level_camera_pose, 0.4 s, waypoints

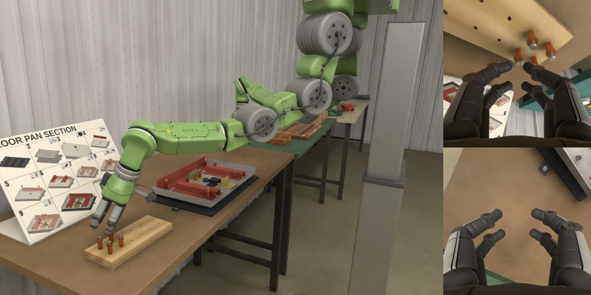R 98 383 1503, 1 100 0, -96 1 -27, 43, tips 19 -30 147, 18 30 147, -18 29 146, -18 -29 146. L -294 427 779, -42 91 1, -1 0 -100, 15, tips 18 16 146, 18 -15 147, -18 -15 147, -18 15 147. Base. Camera 1352, 1 27 96, 100 -2 0
R525596626501600500404501473043t500500500i500500500m500500500r500500500 L427607445458591501499500400015t500500500i500500500m500500500r500500500 B500500500

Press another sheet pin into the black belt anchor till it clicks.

L427609445458591500499500400012t500498499i500503499m500503499r500497499
